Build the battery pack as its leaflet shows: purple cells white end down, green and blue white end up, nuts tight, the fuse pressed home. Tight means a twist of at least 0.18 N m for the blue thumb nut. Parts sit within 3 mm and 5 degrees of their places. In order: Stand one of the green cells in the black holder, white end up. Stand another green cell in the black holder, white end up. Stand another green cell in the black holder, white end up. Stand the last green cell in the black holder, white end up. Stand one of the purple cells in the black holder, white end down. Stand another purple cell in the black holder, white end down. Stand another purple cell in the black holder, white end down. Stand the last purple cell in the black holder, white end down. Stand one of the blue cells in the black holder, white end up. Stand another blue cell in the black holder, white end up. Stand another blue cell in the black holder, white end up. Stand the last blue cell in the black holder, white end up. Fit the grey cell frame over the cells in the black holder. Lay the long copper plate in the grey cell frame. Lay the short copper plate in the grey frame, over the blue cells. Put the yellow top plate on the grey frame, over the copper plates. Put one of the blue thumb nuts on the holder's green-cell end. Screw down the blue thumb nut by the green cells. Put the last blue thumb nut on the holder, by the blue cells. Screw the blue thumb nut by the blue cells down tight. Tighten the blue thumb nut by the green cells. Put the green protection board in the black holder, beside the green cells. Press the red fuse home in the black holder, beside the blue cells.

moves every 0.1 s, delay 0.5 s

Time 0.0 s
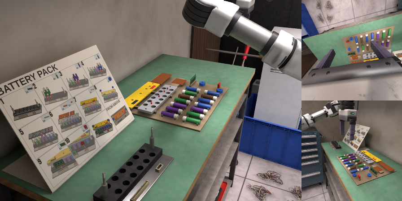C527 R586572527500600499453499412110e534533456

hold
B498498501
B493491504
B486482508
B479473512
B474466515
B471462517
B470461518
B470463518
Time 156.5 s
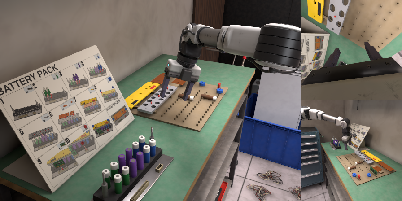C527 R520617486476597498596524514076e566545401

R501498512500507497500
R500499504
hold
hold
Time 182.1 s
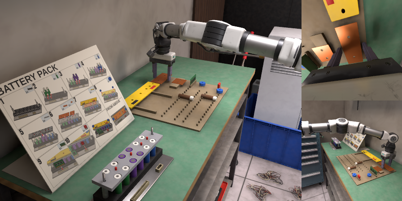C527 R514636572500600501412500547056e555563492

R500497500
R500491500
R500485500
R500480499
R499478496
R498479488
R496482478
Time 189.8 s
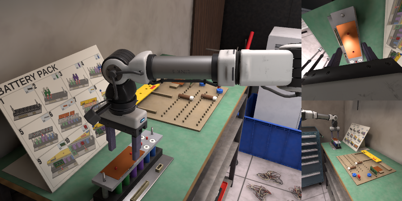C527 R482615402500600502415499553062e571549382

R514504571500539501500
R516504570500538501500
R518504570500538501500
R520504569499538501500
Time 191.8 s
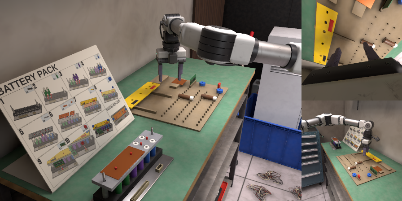C527 R522620532500600500600500509068e542556444

R504517511501506500500
R501515504
R499510500
R500506500
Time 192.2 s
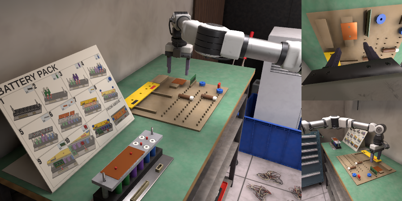C527 R532623556500600499593499464068e544559467

hold
hold
hold
hold
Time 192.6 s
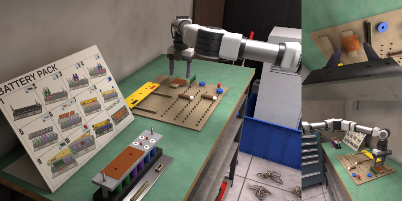C527 R534629562500600500588500453068e546563473

hold
R500502500
R499505499
R499510499
R499513499
R499511500
R499507500
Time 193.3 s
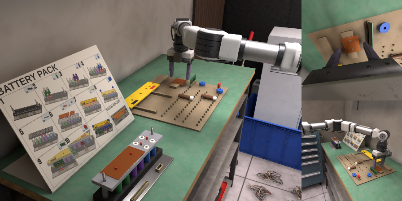C527 R534630562500600500588500453068e546564472

hold
hold
R500500500500500500476
hold
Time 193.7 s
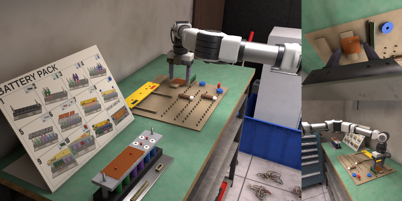C527 R534634562500600500588500453068e545566472

hold
hold
hold
hold
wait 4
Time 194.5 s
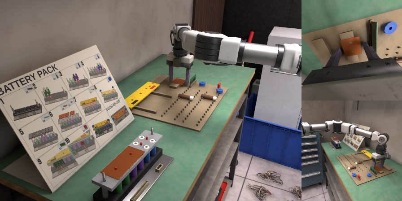C527 R534636562500600500588500453068e545566472

R500499500
R500497500
R500491500
R500486499
R500481498
R499478495
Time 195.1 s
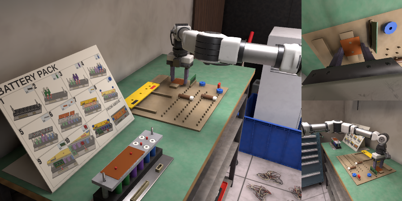C527 R534636562500600500588500453053e545566472

R496480485
R492484472
R488487457500501500500
R485489444
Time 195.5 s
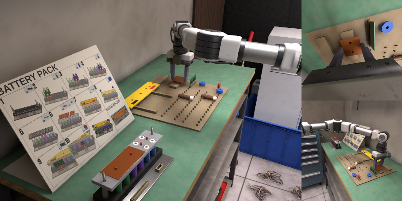C527 R534632561500600500588500453053e545565472

R483490435499501500500
R482490431
R482490430
R481490429
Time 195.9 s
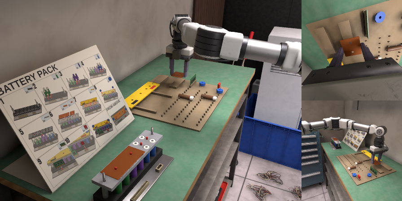C527 R531624553500600500588500453053e544560466

R481490428500501500500
R481490428
R481490429
R481491430499501499500
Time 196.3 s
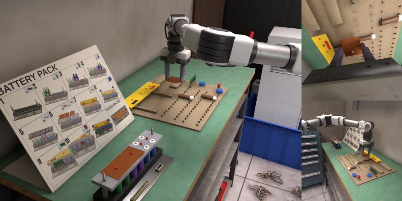C527 R524620527500600500588500452053e542557442

R481491430
R481490430
R482490429
R482491430499501500500
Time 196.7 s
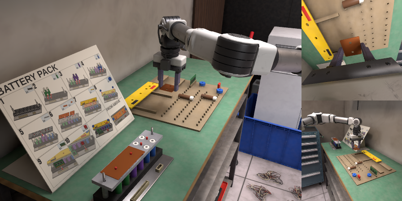C527 R516616498500600501587501451053e548554416

R482491431
R482491432
R484492435
R486495441500501501500
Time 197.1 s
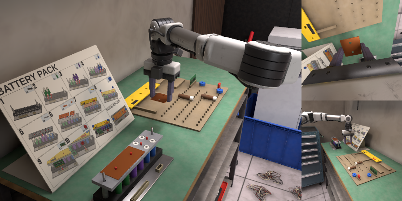C527 R508612469500600500587500450053e558553396

R489501454
R491507468
R495515483499500500500
R498520492
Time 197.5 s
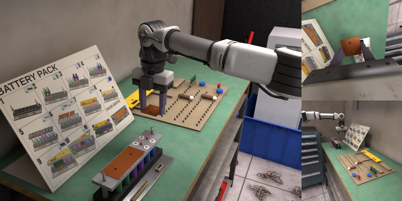C527 R500608441501600500586499449053e568553384

R500520498
R499516500
R500510501
R500505500
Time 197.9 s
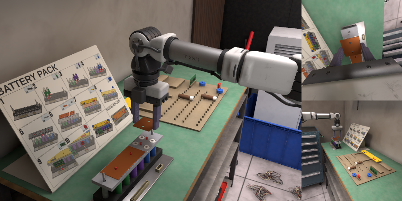C527 R496609424500600500586500449053e574554378

hold
hold
hold
hold
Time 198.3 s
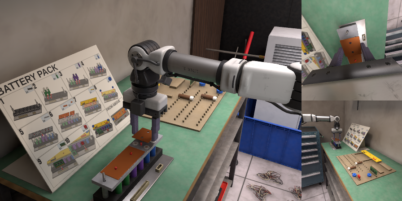C527 R495617423500600500586500449053e574558377

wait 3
R500501500
R499502500
R498502499500500499500
R498503499
R498504499
R499505499
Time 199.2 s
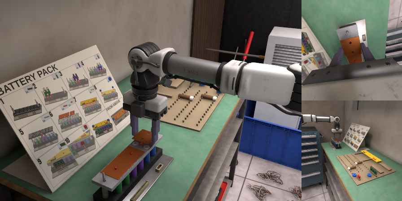C527 R495618423500600500586500449053e574558377

R500505500
R500506500
R500505500
R500503500
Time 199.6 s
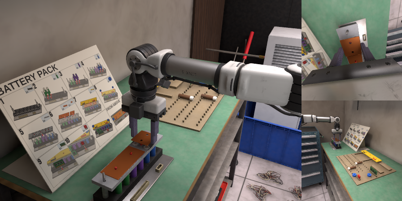C527 R495619422501600500586499449053e573559377

R500502500
hold
hold
R500500500
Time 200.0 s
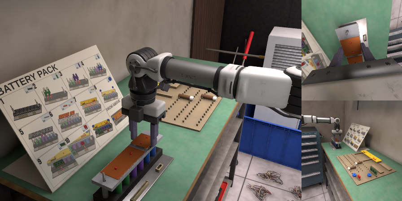C527 R495621422501600500586499449053e573560377

hold
hold
hold
R500500500500500500510
R500500500500500500509
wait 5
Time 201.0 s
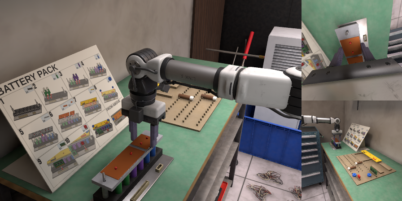C527 R495621422501600500586499449053e573560377

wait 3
R500498500
R500493500
R500487501
R500481502
R500478506
R501478516501502499500
R500481529501505499500
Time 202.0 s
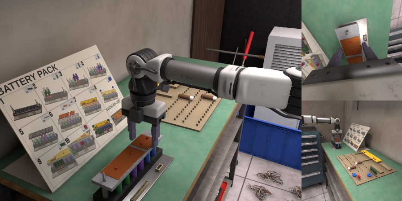C527 R495621422501600500586499449062e573560377

R500487544501507499500
R499492556501507499514
R498498564501505499500
R497503568501503499500
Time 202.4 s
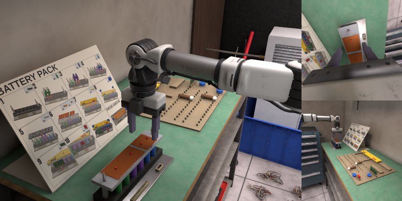C527 R495614423501600500586499449062e573557378

R497509569
R496513569500500501500
R495515568500497501500
R494516568500496501500
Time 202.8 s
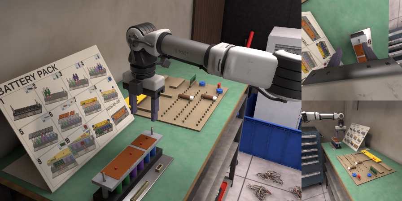C527 R495608440502600501581499442062e566554385

R494516569500495501500
R495516570500494502500
R495514571500493502500
R495512569500493501500
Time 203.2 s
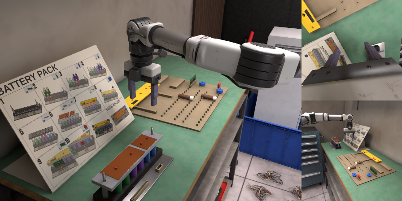C527 R494611468503600501580499440076e554555401

R495509562500494501500
R496509552500495501500
R498512536500496501500
R499515521500498500500
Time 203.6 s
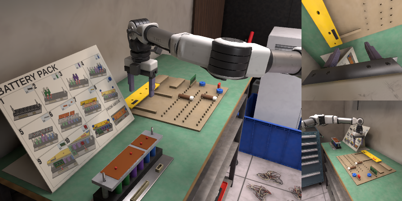C527 R492618496501600501584499446076e545558423

R498516509
R499515503
R500511500
R500505499
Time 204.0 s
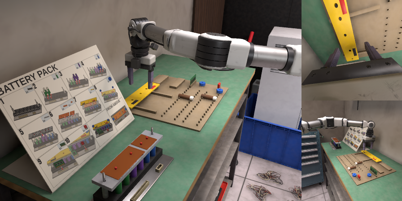C527 R490622522500600500588500453076e542561447

R499502499
hold
R500501500
hold
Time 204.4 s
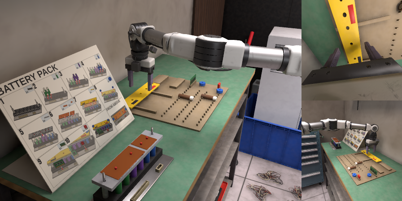C527 R490628528501600500589499455076e542565454

hold
R500501500
R500502500
R500506501
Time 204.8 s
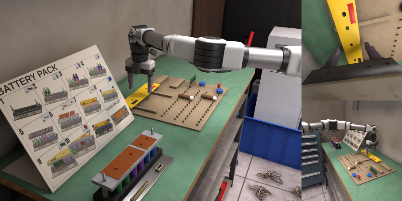C527 R490630528500600500589500455076e542565454

R500510501500501500500
R500512501
R500511500500501500500
R500508500
R499505500
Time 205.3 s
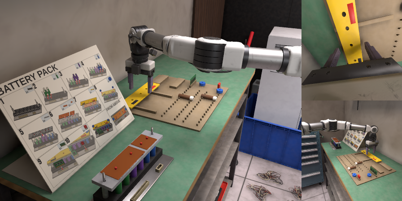C527 R490631528500600500589500455076e542566453

hold
hold
hold
R501500500500500500474
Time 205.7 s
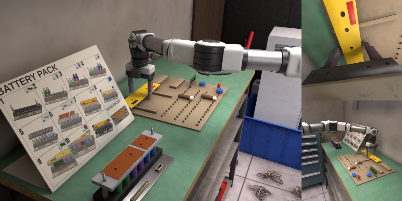C527 R490635528500600500589500454076e542568454

hold
R500500500
hold
hold
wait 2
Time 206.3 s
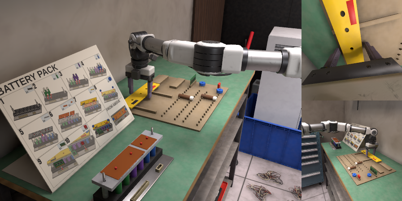C527 R490636528500600500589500454076e542569454

hold
R500497500
R500493500
R500482500
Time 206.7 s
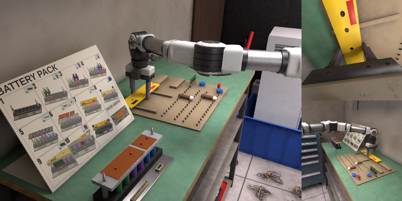C527 R490636528500600500589500454059e542569454

R500471500
R500456500
R501448500
R504448498500501500500
R508455496501502499500
R513466490502503498500
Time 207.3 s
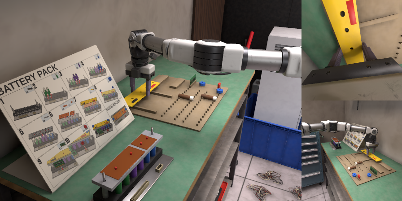C527 R490633528500600500589500454059e542567454

R518476484502504498500
R521484475502505498500
R521488468502505498500
R517491460502504498500
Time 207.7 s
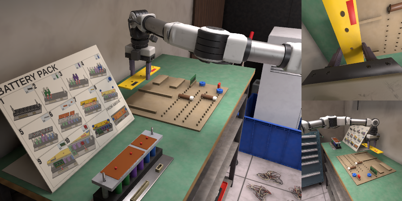C527 R490614528500600500588500453059e543557454

R512494455501503498500
R507495450
R503496446500501499500
R498497441
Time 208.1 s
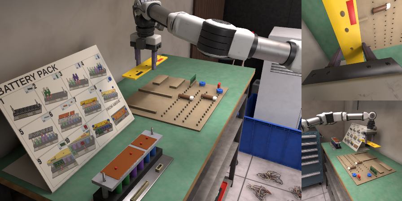C527 R497603521502600503586500448059e543552443

R495498438499500500500
R491499435499499501500
R489499433498498501500
R487500430498498501500
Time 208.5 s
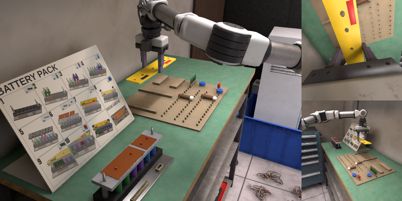C527 R502600503504600505583499445059e546550424

R485500428498498501500
R484500425498498501500
R484500424498498501500
R485500424498498501500
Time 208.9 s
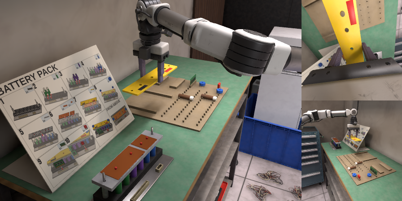C527 R500599478504600504583499445059e553550405

R486500426
R488501434499499501500
R491504445499499501500
R494511463
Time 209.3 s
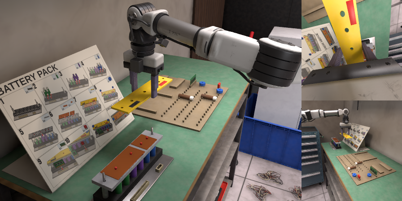C527 R494599449502600502585499447059e562551391

R497518478
R499524491
R499527497
R500525500
